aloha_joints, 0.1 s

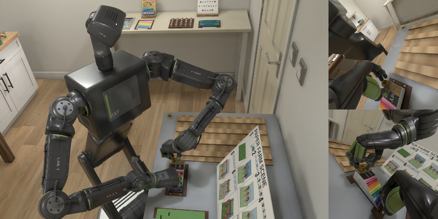R joints 50 41 -93 114 35 -20 28, 326 31 42, -2 39 -92, 42 84 34, 0, tips 21 44 80, 18 46 124, 6 44 74, -10 40 66, -22 38 60. L joints 74 32 -104 112 105 -82 -103, 253 108 70, 1 1 -100, 100 -1 1, 22, tips 15 -28 124, 24 -65 125, 7 -65 125, -10 -40 66, -21 -39 59. Torso joints 469. Base. Camera 914 -488 1069, -59 51 -63, 69 72 -7
[1.299, 0.552, -1.809, 1.956, 1.841, -1.434, -1.803, 0.23, 0.015, -0.028, 0.124, 0.024, -0.065, 0.125, 0.007, -0.065, 0.125, -0.010, -0.040, 0.066, -0.021, -0.039, 0.059, 0.864, 0.715, -1.628, 1.997, 0.619, -0.343, 0.480, 0.00, 0.021, 0.044, 0.080, 0.018, 0.046, 0.124, 0.006, 0.044, 0.074, -0.010, 0.040, 0.066, -0.022, 0.038, 0.060, 0.469, 0.000, 0.000, 0.000]

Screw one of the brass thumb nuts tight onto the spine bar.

[1.299, 0.552, -1.809, 1.956, 1.841, -1.433, -1.803, 0.17, 0.015, -0.032, 0.124, 0.024, -0.061, 0.125, 0.007, -0.061, 0.125, -0.010, -0.040, 0.066, -0.022, -0.039, 0.059, 0.865, 0.716, -1.629, 1.998, 0.620, -0.344, 0.480, 0.00, 0.021, 0.044, 0.080, 0.017, 0.048, 0.124, 0.006, 0.044, 0.074, -0.010, 0.040, 0.067, -0.022, 0.038, 0.060, 0.469, 0.000, 0.000, 0.000]
